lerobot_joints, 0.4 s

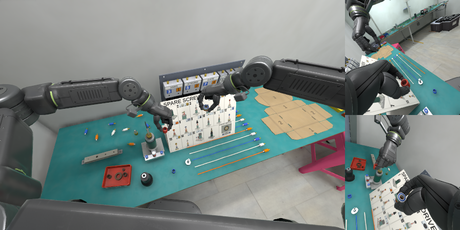R joints 99 53 -100 113 103 -49 -1, 464 -99 325, -14 6 -99, 50 87 -2, 14, tips 13 25 104, 20 51 105, 6 53 104, -9 36 47, -18 35 43. L joints 83 48 -94 115 109 -51 -18, 393 57 266, -28 -6 -96, -19 98 -1, 5, tips 13 -28 104, 13 -54 105, 6 -38 53, -8 -35 47, -18 -34 43. Torso joints 787. Base. Head 4 52. Camera 129 6 700, 61 5 -79, 8 -100 0
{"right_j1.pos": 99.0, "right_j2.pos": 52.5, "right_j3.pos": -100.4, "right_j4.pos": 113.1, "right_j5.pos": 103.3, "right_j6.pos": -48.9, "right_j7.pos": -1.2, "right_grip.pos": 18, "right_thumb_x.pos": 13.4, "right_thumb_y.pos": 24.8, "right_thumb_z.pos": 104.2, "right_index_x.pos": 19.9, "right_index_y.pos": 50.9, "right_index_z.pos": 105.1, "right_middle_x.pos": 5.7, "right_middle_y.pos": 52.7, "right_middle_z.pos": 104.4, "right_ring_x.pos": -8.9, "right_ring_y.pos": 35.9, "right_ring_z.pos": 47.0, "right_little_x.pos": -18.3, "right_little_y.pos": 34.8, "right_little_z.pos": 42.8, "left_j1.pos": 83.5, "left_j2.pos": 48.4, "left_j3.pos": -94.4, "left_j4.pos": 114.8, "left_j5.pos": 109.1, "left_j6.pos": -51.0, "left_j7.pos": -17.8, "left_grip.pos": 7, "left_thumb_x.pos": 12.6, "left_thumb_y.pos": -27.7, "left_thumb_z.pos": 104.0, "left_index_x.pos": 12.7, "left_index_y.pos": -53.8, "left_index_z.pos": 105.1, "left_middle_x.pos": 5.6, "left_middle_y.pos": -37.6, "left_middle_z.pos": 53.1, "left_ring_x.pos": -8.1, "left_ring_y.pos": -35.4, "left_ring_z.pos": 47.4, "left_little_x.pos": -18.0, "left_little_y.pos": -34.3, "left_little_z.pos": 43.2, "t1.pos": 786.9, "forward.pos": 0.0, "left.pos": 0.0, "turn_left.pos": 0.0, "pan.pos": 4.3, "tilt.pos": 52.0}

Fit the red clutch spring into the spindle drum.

{"right_j1.pos": 98.9, "right_j2.pos": 52.5, "right_j3.pos": -100.5, "right_j4.pos": 113.0, "right_j5.pos": 103.2, "right_j6.pos": -48.9, "right_j7.pos": -1.2, "right_grip.pos": 0, "right_thumb_x.pos": 16.2, "right_thumb_y.pos": 49.9, "right_thumb_z.pos": 94.2, "right_index_x.pos": 17.9, "right_index_y.pos": 39.6, "right_index_z.pos": 101.0, "right_middle_x.pos": 4.6, "right_middle_y.pos": 41.1, "right_middle_z.pos": 99.3, "right_ring_x.pos": -9.0, "right_ring_y.pos": 36.1, "right_ring_z.pos": 46.7, "right_little_x.pos": -17.8, "right_little_y.pos": 34.0, "right_little_z.pos": 43.4, "left_j1.pos": 85.6, "left_j2.pos": 60.1, "left_j3.pos": -91.4, "left_j4.pos": 111.5, "left_j5.pos": 115.9, "left_j6.pos": -56.6, "left_j7.pos": -23.4, "left_grip.pos": 0, "left_thumb_x.pos": 13.7, "left_thumb_y.pos": -37.1, "left_thumb_z.pos": 101.3, "left_index_x.pos": 14.6, "left_index_y.pos": -45.1, "left_index_z.pos": 102.2, "left_middle_x.pos": 5.6, "left_middle_y.pos": -37.7, "left_middle_z.pos": 53.0, "left_ring_x.pos": -8.4, "left_ring_y.pos": -34.9, "left_ring_z.pos": 47.8, "left_little_x.pos": -17.7, "left_little_y.pos": -34.3, "left_little_z.pos": 43.1, "t1.pos": 787.7, "forward.pos": 0.0, "left.pos": 0.0, "turn_left.pos": 0.0, "pan.pos": 4.4, "tilt.pos": 52.0}
